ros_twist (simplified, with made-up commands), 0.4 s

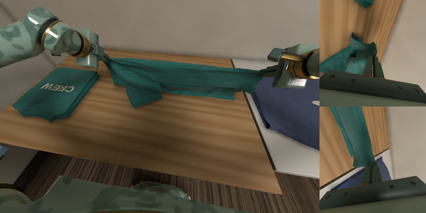R 580 -323 190, 71 0 -70, 70 -1 71, 4. L 585 303 192, 71 -1 -70, 70 1 71, 4. Base. Head 9 54. Camera 190 11 446, 58 9 -81, 15 -99 0

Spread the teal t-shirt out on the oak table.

right_twist: {linear: {x: -0.079, y: 0.001, z: -0.080}, angular: {x: 0.00, y: 0.12, z: 0.00}}
right_gripper: {position: 0.000}
left_twist: {linear: {x: -0.080, y: 0.001, z: -0.079}, angular: {x: 0.00, y: 0.13, z: 0.00}}
left_gripper: {position: 0.002}
cmd_vel: {linear: {x: 0.000, y: 0.000}, angular: {z: 0.000}}
head: {pan: 0.00, tilt: 0.00}
